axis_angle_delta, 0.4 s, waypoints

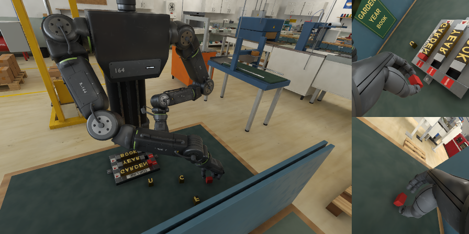R 435 189 907, 0 0 -100, 31 95 0, 37, tips 12 14 104, 20 64 105, 6 64 105, -9 34 55, -18 33 50. L 198 58 935, -8 1 -100, -94 32 8, 19, tips 13 -22 105, 19 -54 105, 5 -53 105, -8 -35 47, -18 -35 43. Base. Camera 751 -171 1474, -73 42 -54, 46 88 5

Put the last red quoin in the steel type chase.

right position: -0.1 0.0 0.0; rotation: 0.16 -0.81 -0.56 0.1; thumb: 0.0 0.0 0.0; middle: 0.0 -0.1 0.0; ring: 0.0 0.0 0.0; little: 0.0 0.0 -0.1
left position: -3.9 -5.9 -1.2; rotation: 0.05 0.13 0.99 17.7; gripper: 0.4; thumb: 0.1 -1.5 -0.4; index: -0.1 0.7 -0.2; middle: 0.0 0.8 -0.3; ring: 0.0 0.1 0.0; little: 0.1 0.1 0.1
base: 0.0 0.0 0.0
